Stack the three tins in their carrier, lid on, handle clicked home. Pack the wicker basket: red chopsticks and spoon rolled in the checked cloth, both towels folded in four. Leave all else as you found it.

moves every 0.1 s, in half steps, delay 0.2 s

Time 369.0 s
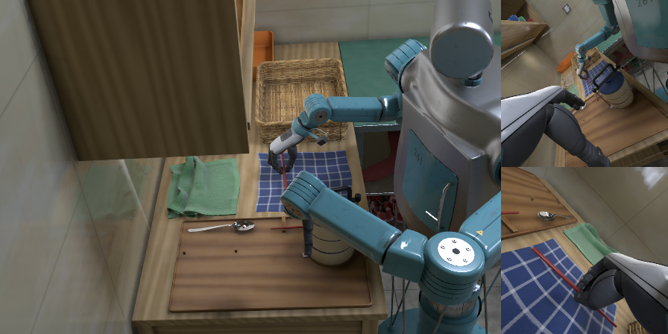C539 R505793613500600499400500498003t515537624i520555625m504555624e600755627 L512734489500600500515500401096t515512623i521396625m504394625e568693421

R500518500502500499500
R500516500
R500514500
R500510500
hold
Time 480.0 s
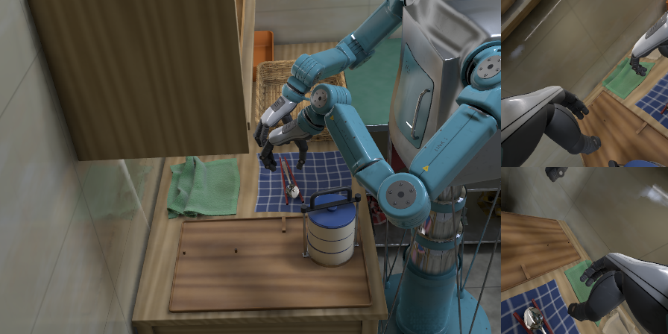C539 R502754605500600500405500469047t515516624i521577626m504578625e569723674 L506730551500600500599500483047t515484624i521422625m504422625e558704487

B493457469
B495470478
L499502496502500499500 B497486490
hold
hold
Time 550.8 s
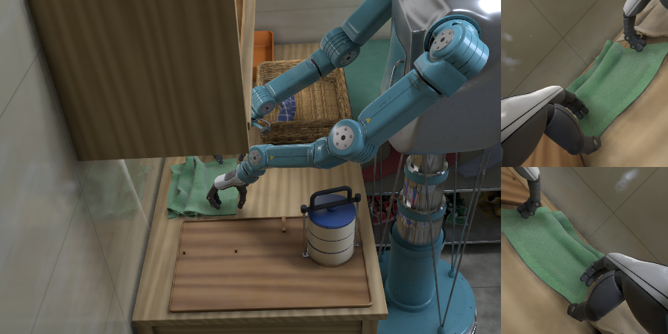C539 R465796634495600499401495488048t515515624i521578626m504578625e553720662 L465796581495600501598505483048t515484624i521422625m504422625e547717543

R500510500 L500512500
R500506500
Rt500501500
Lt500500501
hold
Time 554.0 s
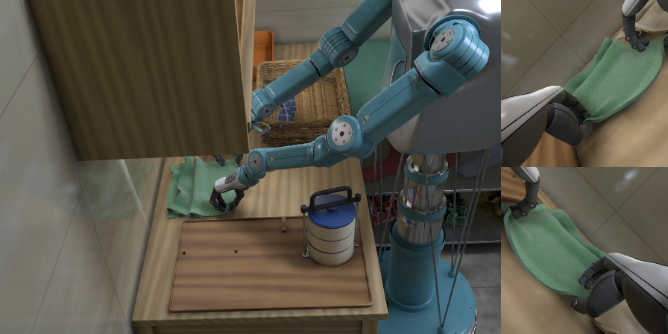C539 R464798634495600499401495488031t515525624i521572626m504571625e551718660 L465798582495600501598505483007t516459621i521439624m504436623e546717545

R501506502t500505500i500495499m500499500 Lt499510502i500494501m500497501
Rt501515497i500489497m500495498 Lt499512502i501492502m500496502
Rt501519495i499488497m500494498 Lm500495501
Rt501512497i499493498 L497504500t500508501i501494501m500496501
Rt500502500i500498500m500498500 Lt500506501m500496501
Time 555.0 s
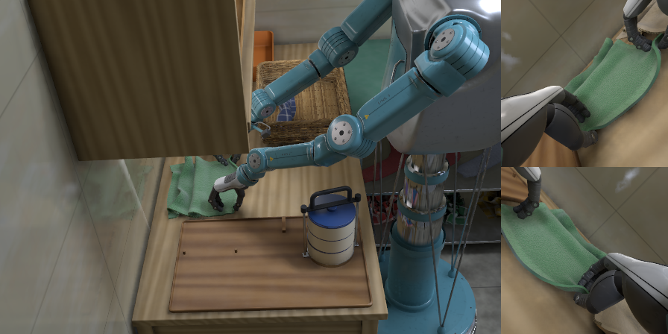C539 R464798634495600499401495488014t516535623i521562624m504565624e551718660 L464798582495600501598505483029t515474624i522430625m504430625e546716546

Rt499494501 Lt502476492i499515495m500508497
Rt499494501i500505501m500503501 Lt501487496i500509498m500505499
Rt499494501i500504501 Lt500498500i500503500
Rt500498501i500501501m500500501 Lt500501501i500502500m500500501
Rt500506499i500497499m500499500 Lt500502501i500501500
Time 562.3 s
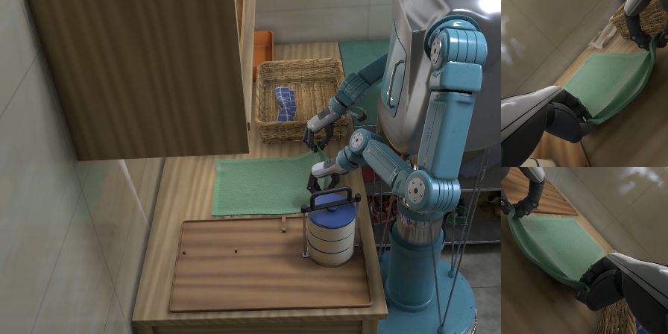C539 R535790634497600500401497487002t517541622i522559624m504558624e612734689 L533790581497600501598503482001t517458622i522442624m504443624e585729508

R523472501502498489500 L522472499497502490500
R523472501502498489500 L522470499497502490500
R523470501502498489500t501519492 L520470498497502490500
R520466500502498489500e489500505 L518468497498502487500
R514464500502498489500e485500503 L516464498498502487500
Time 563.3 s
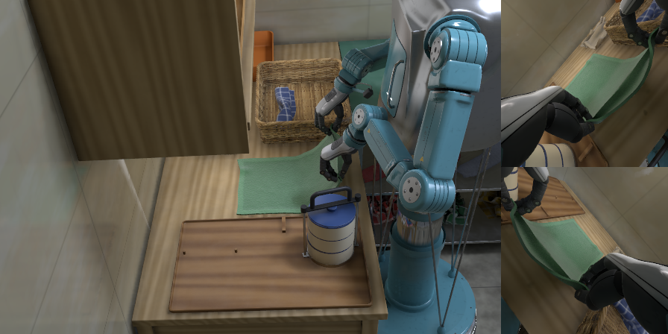C539 R546772634516599503403517484002t517541622i522559624m504558624e608734690 L544772580516599497596483479001t517459623i522442624m504443623e580726506

R503492500 Lt501479491
L500500500499500498500
Lm501505498
hold
Li498515494
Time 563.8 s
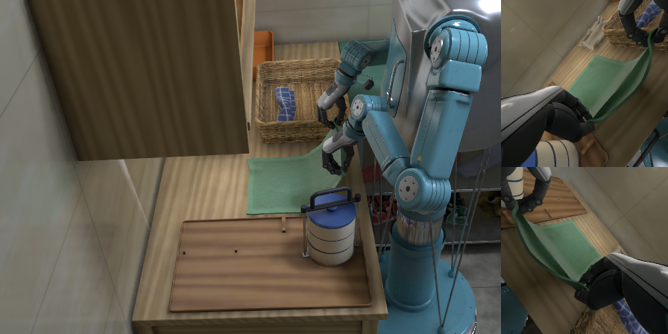C539 R547768634520598503403520484002t517541623i522559624m504558624e607735689 L546768580520598496596479479001t517458623i522442624m504443624e579726506

hold
hold
R476496500500502497500 L477496499500498497500
R454492501501506494500 L456492500498494494500
R441490500501508492500 L444490498497492492500
R441492500501506492500m501493497 L444490498498494494500e461490514
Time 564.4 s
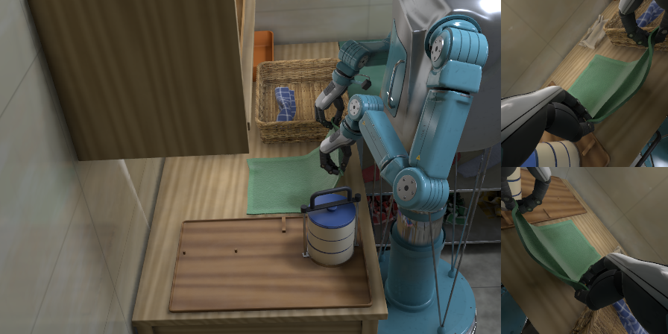C539 R543767633522597503404522486002t517541623i522558624m504558624e603736687 L541767580522597496595477481001t516458623i520442625m505443624e577726508

R441492500501504492500 L444492498500496493500
R442492502501502492500 L441492500499498491500
R441492503501500492500t501520491 L440492502499500491500
R441492503501500492500 L440494502499500491500
R444498501501500492500 L446500500499500491500
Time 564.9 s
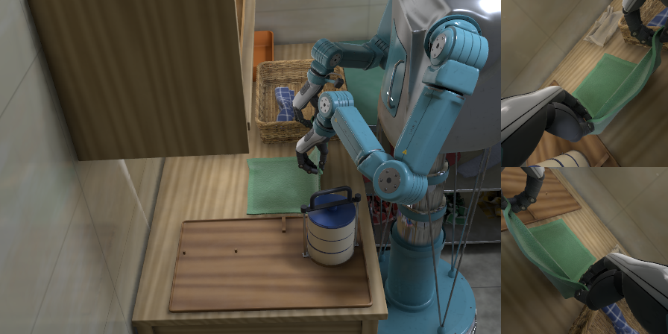C539 R527765634530595504405530489002t517541623i522558624m505557624e587736680 L526765580530595495594470484001t516458623i520442624m505443624e566724513

R450506502501500494500 L450506499498500494500
R452510502501500494500 L451510501498500494500m500505498
R452510502501500494500e456482500 L451510501498500494500
R452512502501500494500e451478508 L451512501499500496500
R454514504501500494500e455478503 L453514499499500496500
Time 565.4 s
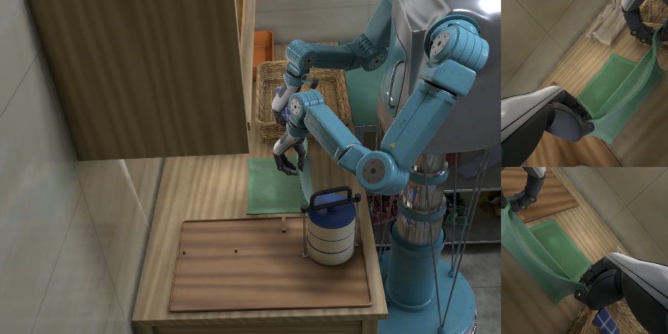C539 R514766634537593505408537489002t517541623i522558624m505557624e574732676 L513766580536593494592463485001t516459623i520442624m505444624e558721519

R455518503e465484496 L456518500499500496500m500505498
R458524500500500497500e469482498 L460526499i500515494
R461530501e467480502 L461530501499500498500
R461532504499502498500e470482497 L460530499499500498500t502478490
R461532504499502498500 L461530501499500498500
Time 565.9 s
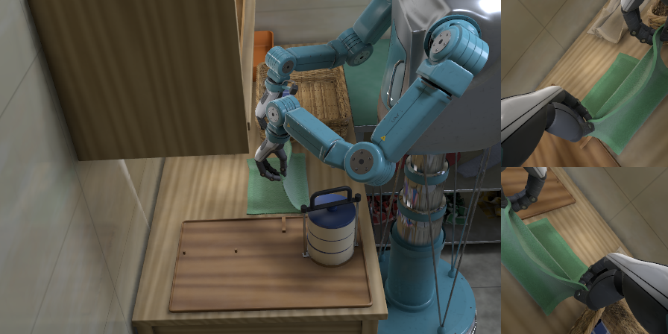C539 R502771634541591505409541489002t517541623i522558624m505557624e563727676 L501771580540591493590459485001t517459623i522442624m504444624e552719525

R462530502500500497500 L463530500499500498500i498515494
R468530501 L468530501
R474530501 L474530501500500500500
R480530502 L477530499m500505498
R480530502 L477530499
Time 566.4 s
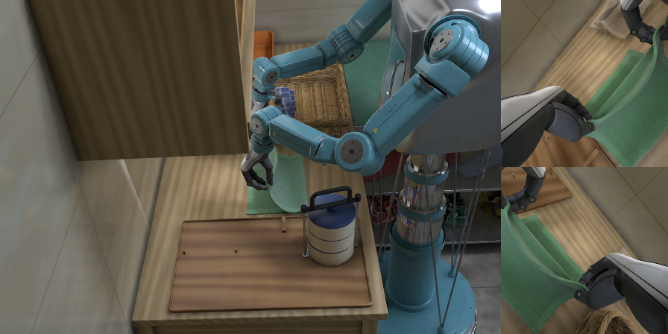C539 R493779634543590505410543490002t517541623i522558624m505557624e557723672 L492779581542590493589457485000t517459623i521442624m504444624e548717532

R478532501 L480530500
R478530501 L480530500i499516494
R481530501 L482530498
R484528502 L484528499
R487528502 L486528500m500505498
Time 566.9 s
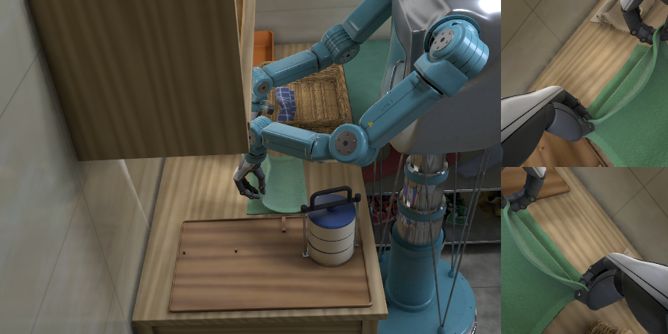C539 R488787635543590505410543490002t517541623i522558624m505557624e553720667 L487787581542591493589458485000t517459623i521443625m504444624e546716539

R487526502 L487528499
R491516501 L492516499t502477490
hold
L499500498
Li499516493m501506497
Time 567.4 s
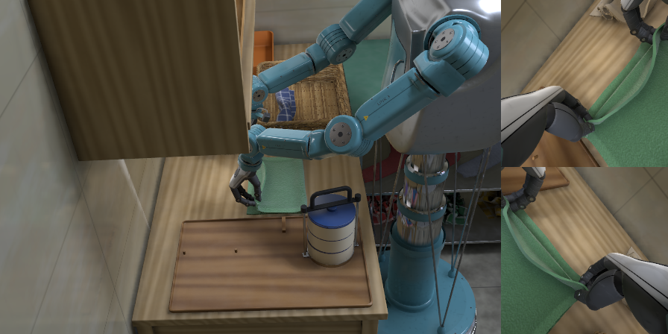C539 R485792635542590505410543490002t517541623i522558624m505557624e550718663 L484792581542591493589458485000t516459624i521443625m504445624e544714544

Lt502477489
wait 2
R503506500 L502506499
R503512500 L504512499
R503514500 L504514499
R503512500i498486495 L503512500
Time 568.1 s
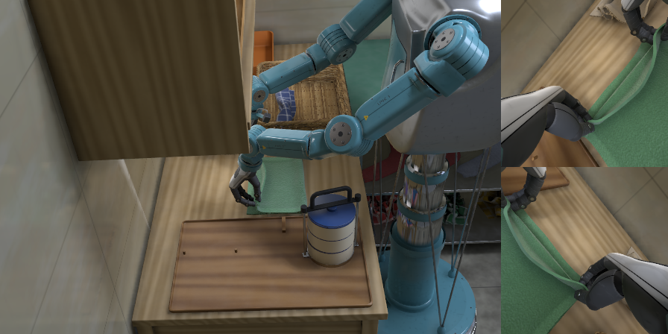C539 R486793635542591505410542490002t517541623i522558624m505557624e551718663 L484793581541591493589458485000t516459624i520442625m504445624e544715545

R500508500t501519492m500494498 L500508500t501483493i500513495m500504498
R496504501t501518492i499487495m500495498 L496504501t500497498i501505499m500499500
R493500500t501512495i500491497m499497499 L494500502t499507500i501498500m500495501
R493500500t500501499i501498499m499502500 L494500502t499507500m500496501
R493500500t499491501i500505501m500507501 L494500502t498511501i500493500m500492501
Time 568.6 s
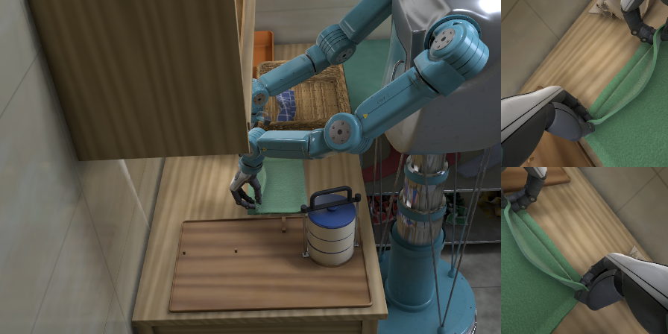C539 R485795635542591505410542490002t516540623i521558625m505557624e550717661 L484795581542591493589458485004t516461624i521442625m504443625e544714547

R492500499t499492501i500504501m500504501 L493500500t499508501i500496501m500497501
R493500497t499487501i500509501m500508501 L492500503t499508500i500493500m500494500
R493498497t499495501i500503500m500503500 L492500503t500502500i500498500m500498500
R493500497t500492500i500507500m500507500 L492500503t500505500i500494500m500493500
R492500499t500498500i500502500m500502500 L494500502t501501500i500498500m500497500
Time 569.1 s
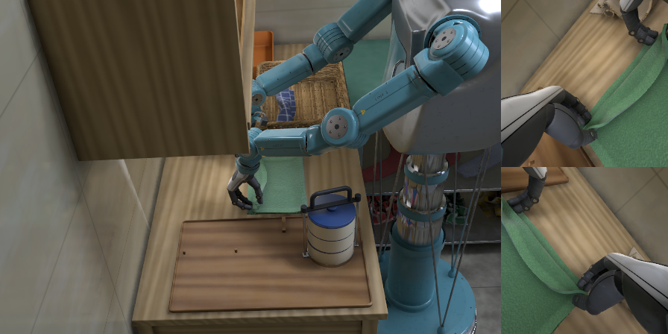C539 R483795634542591505410543490022t515528624i521565625m504565625e547714659 L482795581542591493589458485023t515473624i521435625m504435625e542712550

R492500499t500493500i500507500m500507500 L494498502t501506500i500493500m500493500
R493500500t500498500i500502500m500502500 L493498500t500502500i500498500m500499500
R494500499t500493500i500507500m500507500e489486498 L491500501t500507500i500493500m500494500
R493498500i500506500m500506500e489484498 L494502502m500495500
Rt500495500m500505500 L496500501t500505500
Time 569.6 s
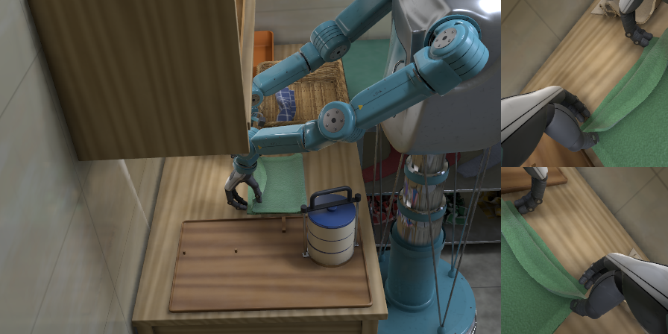C539 R481795634542591505410542490034t515522624i521571625m504571625e545711657 L480795582542591493589458485034t515478624i521428625m504429626e541709554

hold
hold
hold
R500502500
hold
hold
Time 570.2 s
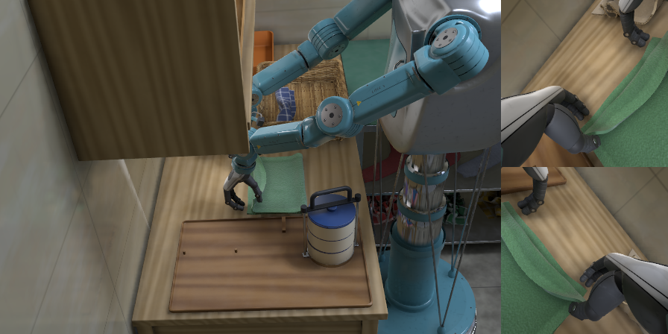C539 R481795634542591505410542490044t515518624i521576625m504576625e544709656 L480795582542591493589458485043t515482624i521424625m504424626e540708555

hold
R503498500t500503500i500497500m500497500 L502500499t500497500i500502500m500503500
R504498502t501505500m500498500 L503500498t501493499i500504499m500503499
R505498504t501517497i500489498m500495499 L506498498t500498500i500502500m500502500e501506477
R506498501t500503500i500496500m500496500 L506498498t500496500i500504500m500505500
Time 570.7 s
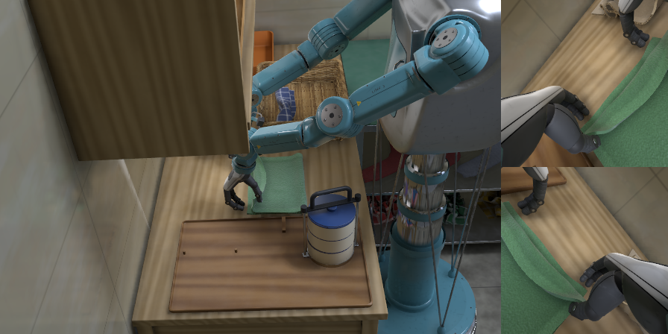C539 R481795634542591505410542490041t515519624i521575625m504575625e544711657 L480795582542591493589458485041t515481624i521425625m504425626e541709554

R506498501t500502500i500496500m500496500 L505498497
R507498503t500499502i500498501m500496501 L505500497t500497500i500504500m500505500
R505498504t500501501i500496500m500496500 L505498497t500497500i500504500m500505500
R505498504t500503500i500496500m500495500 L508500497t500497500i500504500m500505500
R507498503t500505500i500495500m500495500 Lt500496500i500504500m500505500
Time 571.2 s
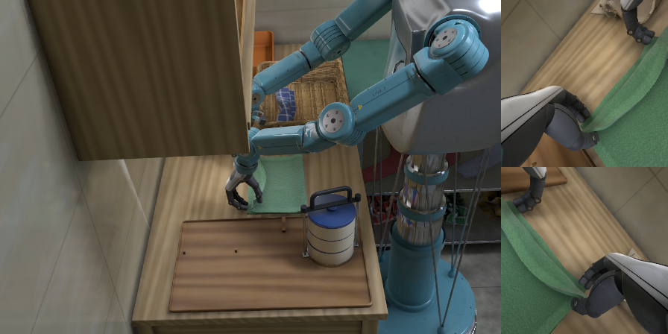C539 R482794635542591505410542490027t515526624i521567625m504569625e546713661 L481795581541591493589458485030t515476624i521431625m504432625e541711549

Rt500505500i500496500m500495500 L504502499t500494500i500504500m500505500
R504500499t500504500i500495500m500495500 L504500499t500496500i500504500m500505500
R504500499t500504500i500495500m500495500 L506500498t500496500i500504500m500505500
R506500501t500504500i500495500m500495500 L503502498t499496500i500504500m500504500
R504498502t500505500i500495500m500495500 L504502499i500504500m500506500
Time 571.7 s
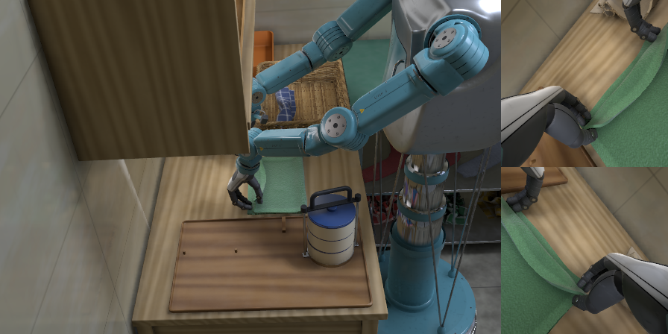C539 R484794635542591505410542490014t515532624i521561625m504561625e548715663 L483795581541591493589458485017t516470624i521437625m504439626e542712546

R504500502t500505500i500495500m500495500 L506502501t500496500i500504500m500506500
R506500501t500505500i500495500m500495500 L506502498t500496500i500505500m500506500
Rt500505500i500494500m500495500 Lt500496500i500505500m500506499
Rt499506500i500494500m500494500 Lt500495500i500505500m500506499
Rt499508499i500493498m500494499 Lt500495500i500505500m500506500
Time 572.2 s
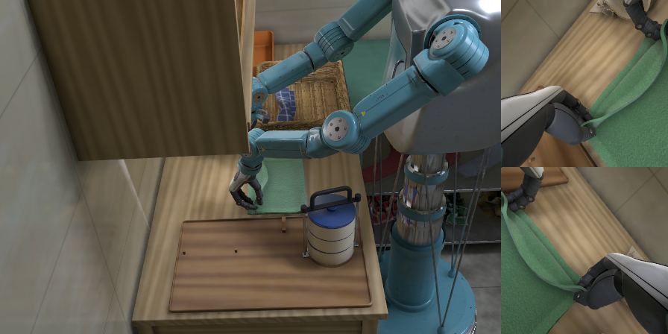C539 R485794635542591505410543490001t516538625i521554626m504554626e549716664 L484795580542591493589458485005t515465624i521443625m504447626e543713545

Rt500507498i500494498m500497499 Lt500494500i500506500
Rt502522491i498485494m501493496 Lt500495499i500506499
Rt504535483i497476489m501488493 Lt500494498i500506498m501504498
Rt505542477i496471485m501486492 Lt502478492i498512495m501509495
Lt503465484i497520490m502513492
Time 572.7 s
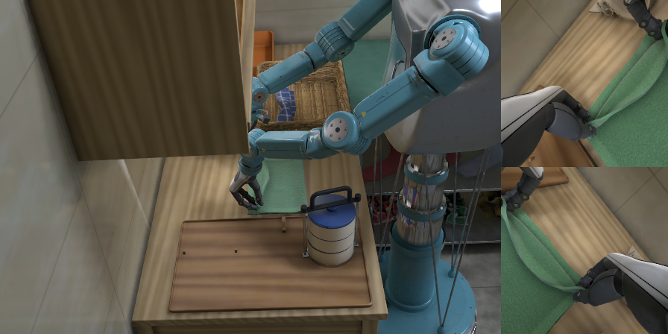C539 R485794635542591505410543490000t515538625i521552626m504551626e549716664 L484795580542591493589458485000t515465626i522448626m503450627e543713545

Lt505457477i497525486m502516490
Lm503515491
hold
Lt505459478
R501496502 L502496499
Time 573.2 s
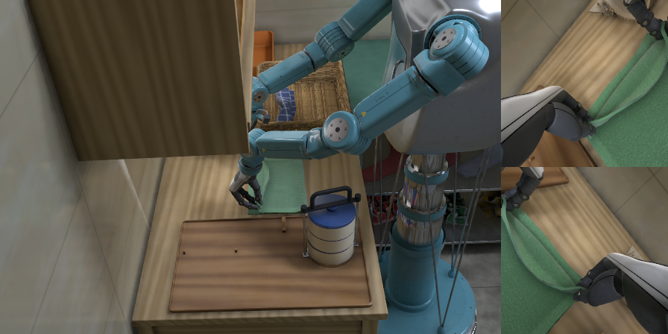C539 R485794635542591505410542490000t516539625i522551626m505548625e549716664 L484795580542591493589458485000t516462625i521449626m503452626e543713545

R504490502 L504488499i497526486
R508486501 L506484498
R508484501 L506482498
R508484501 L506482498
R506482501 L507482500
R508482501500500500500 L509480499
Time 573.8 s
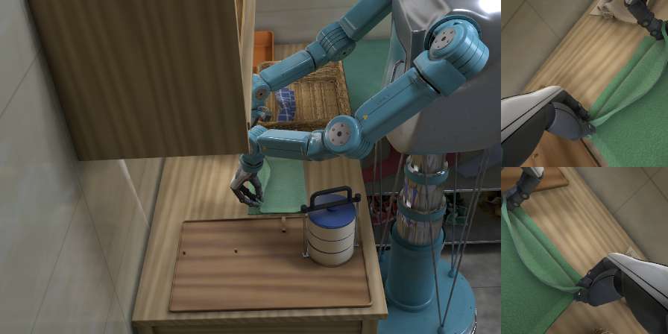C539 R486791636542591505410542490000t516539625i522551626m505548625e551718668 L485792580541591493590458485000t516462625i521449626m503452626e544714540

R513478501500500503500 L513476498501500502500
R516474501501500504500 L516474498501500504500
R517472503501500504500 L516472498501500504500
R516474501498500504500 L515472497501500504500
R514474502498500504500 L515474497501500504500
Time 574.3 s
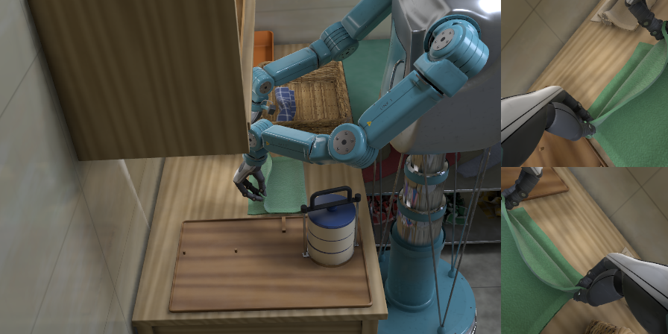C539 R489785636540592505409540490000t516539625i522551626m505548625e555721673 L488785580539592493590460485000t516462625i521449626m503452626e546716533

R513480501500500503500 L513480498
L506488498
L500496500500500500500
L499500498
hold
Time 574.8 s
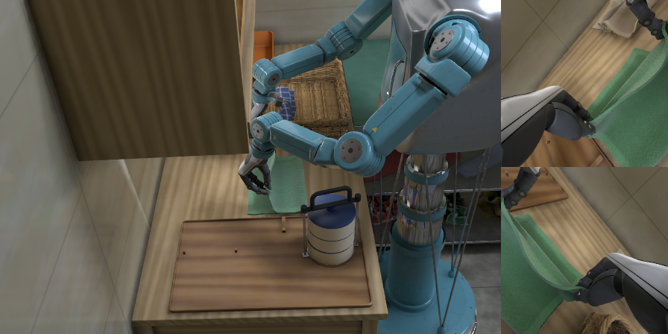C539 R492780636537593504408537490000t516539625i522551626m505548625e558722677 L491780579537593494591463485000t516462625i521449626m503452626e548716528

hold
hold
R508488501 L509490499
R518478502 L518478497
R524474503e510502525 L522472496
R524474503 L522472496
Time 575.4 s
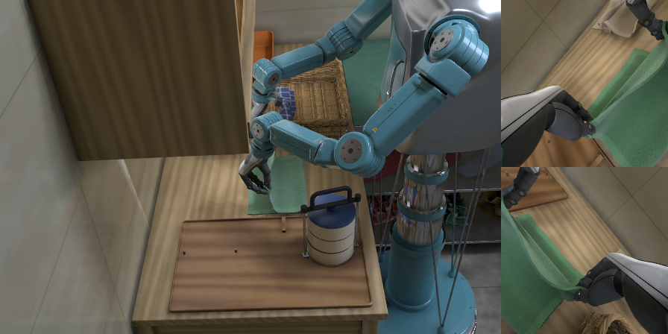C539 R493778636537593504408537490000t516539625i522551626m505548625e559723678 L492779579537593494591463485000t516462625i521449626m503452626e549716526

R522474504 L522474496
R522476504 L522474496
R525476504 L524474495
R527476503 L526476496
R530476503 L526476496
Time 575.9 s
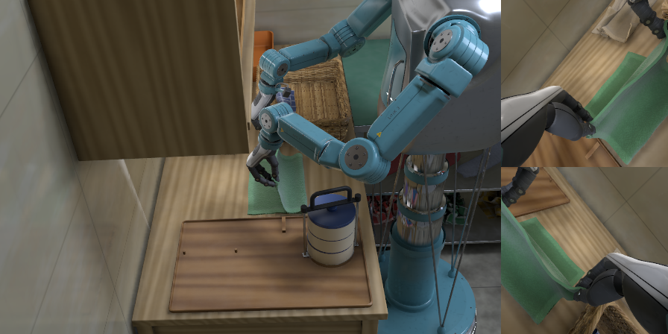C539 R499772636537593504408537490000t516539625i522551626m505548625e561724683 L498772578536593494592463485000t516462625i522448626m503452626e551717521

R530478503 L527478493
R528478505 L528478495
R525478504 L525480494
R516486506 L515486494
hold
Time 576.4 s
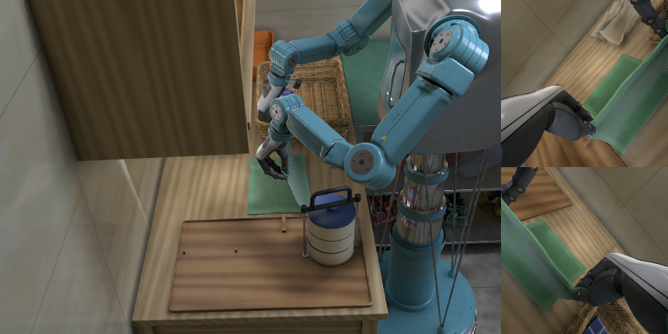C539 R507765637537593504408537489000t516539625i522551626m505548625e565725686 L505765578536593494592463485000t516462625i522448626m503452626e553717517

hold
hold
hold
R520492503501500502500 L518492497
R538482502 L538482498500500503500
R547476501501500502500 L548476495e516498474
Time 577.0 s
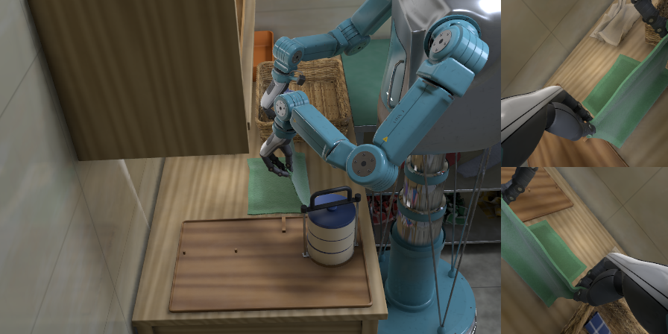C539 R509764637537593504408537489000t516539625i522551626m505548625e566725687 L507764578537593494592463485000t516462625i522448626m503452626e554717516

R547476501500500503500 L548476495500500503500
R547478501500500503500 L548478495500500503500
R547480501501500502500 L548480498500500503500
R546484499502500503500 L546484496
R544490500 L545490497498500501500
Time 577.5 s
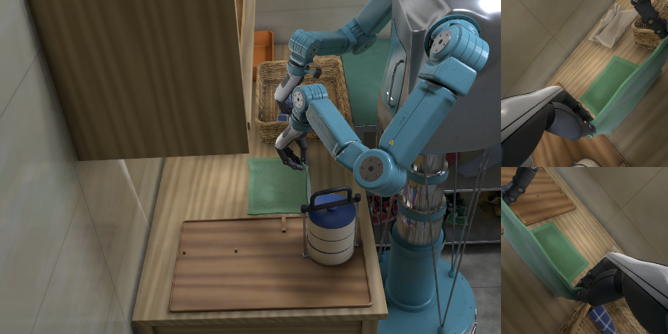C539 R521758636534594503407534489000t516539625i522551626m505548625e572727691 L519758577534594495593466484000t516462625i522448626m503452626e558717511

R544492500501500502500 L544492496500500503500
R543492501500500503500 L544492496
R544492503 L545494497500500503500
R544494503501500502500 L543494499
R540498501 L538498498
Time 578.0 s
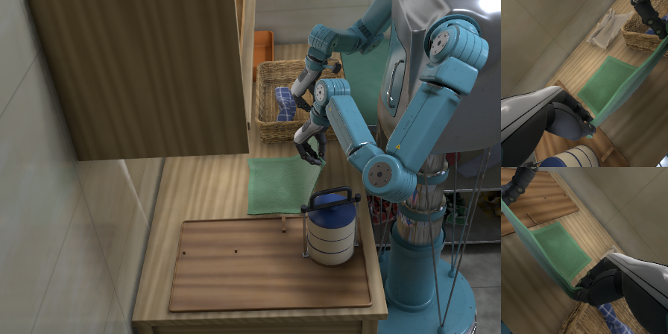C539 R533755635531595503406531489000t516539625i522551626m505548625e579728694 L531755577531595495594468484000t516462625i522448626m503452626e563719508

R534502500 L534504496500500500500
R530506501 L532506497
R531506502 L532506499
R531506502 L532506499
R528506502 L530504498
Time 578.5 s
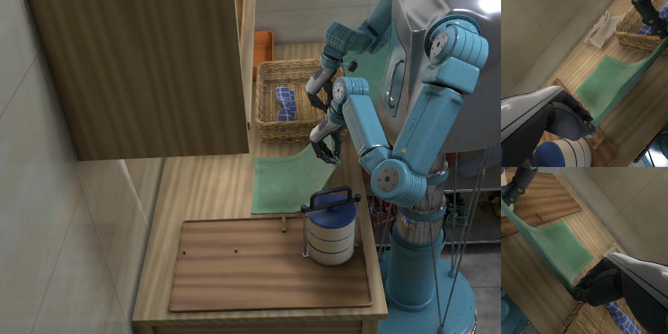C539 R542755635531595503405531489000t516539625i522551626m505548625e584729695 L540755577530595496594470484000t516462625i522448626m503452626e567721506

R518504502 L519502496
hold
R501500502
hold
L499502498
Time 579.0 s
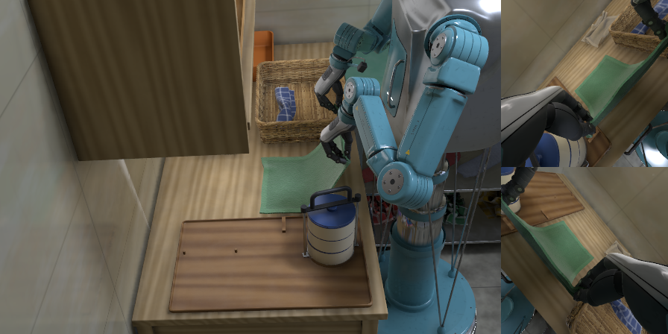C539 R547755635531595503405531490000t516539625i522551626m505548625e587730696 L546755577530595496594470484000t516462625i522448626m503452626e569721506

R498502501
R498502501
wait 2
R494506502 L494508499
R490514503 L489516498499500498500
R484520502500500497500 L484520499498500497500e493496497
R482522503 L483522500e492496499
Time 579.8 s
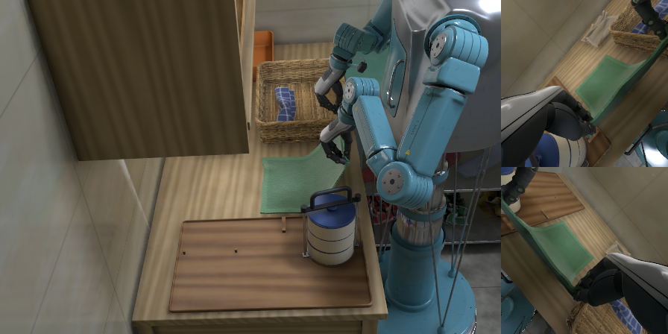C539 R547756635531595503405531489000t516539625i522551626m505548625e587730696 L545756577530595495594469484000t516462625i522448626m503452626e569722506

R472516503500500497500 L473516500499500496500
R458508503502500496500 L460508499499500496500
R450502502501500494500 L450502499499500496500
R448502503 L447502498499500496500
R444506504501500494500e460490492 L444504501499500496500
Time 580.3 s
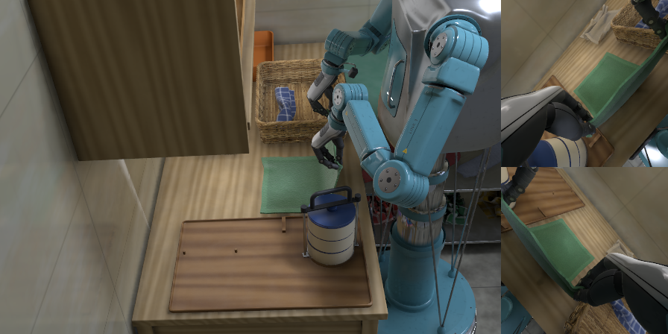C539 R539760635534594504407534490000t516539625i522551626m505548625e582730694 L538760577534594495593466485000t516462625i522448626m503453626e565720507

R441510503501498494500 L441512500498502494500
R439514504501500494500 L437516501498500494500
R437516505501500494500 L437516501498500494500
R444522504501500494500 L444520498498500494500
R451528503501500494500 L452528498499500496500
